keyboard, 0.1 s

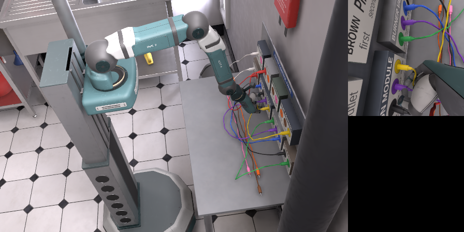R 245 1249 1093, 68 41 61, 6 80 -60, 0, tips 17 36 106, 18 57 109, 6 45 63. Camera 1359, -10 76 64, 99 13 0

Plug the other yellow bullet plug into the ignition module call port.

> d2 x1
